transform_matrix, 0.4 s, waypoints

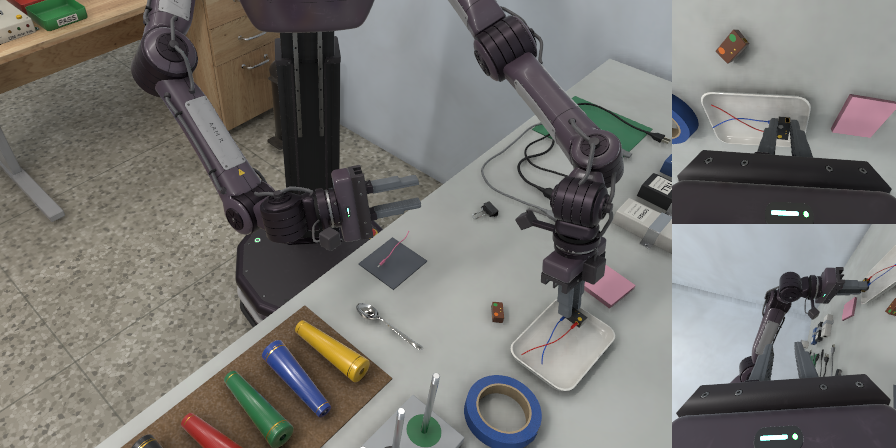R 573 141 224, -7 99 12, 30 14 -95, 30. L 689 408 52, 21 13 -97, -59 81 -2, 17. Camera 1262 -36 850, -71 6 -70, 8 100 0
right matrix: 0.953 0.296 -0.072 0.573 0.032 0.136 0.990 0.141 0.302 -0.946 0.120 0.224; gripper: 0.030
left matrix: -0.780 -0.592 0.205 0.689 -0.577 0.806 0.130 0.408 -0.242 -0.017 -0.970 0.052; gripper: 0.017

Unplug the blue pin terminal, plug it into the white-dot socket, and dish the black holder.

right matrix: 0.953 0.296 -0.072 0.573 0.032 0.136 0.990 0.141 0.303 -0.945 0.120 0.224
left matrix: -0.780 -0.592 0.206 0.689 -0.576 0.806 0.134 0.408 -0.245 -0.014 -0.969 0.030; gripper: 0.001
